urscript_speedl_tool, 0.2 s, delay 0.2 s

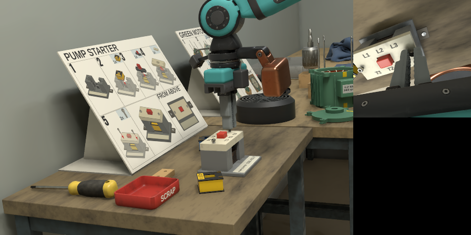R 91 247 1072, 0 100 -1, 54 1 84, 7. Camera 1090, -2 21 98, 100 9 0

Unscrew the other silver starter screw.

speedl(in_tool([-0.004, 0.002, -0.003, 0.00, 0.00, 0.00]), a=5)
rq_move(255)
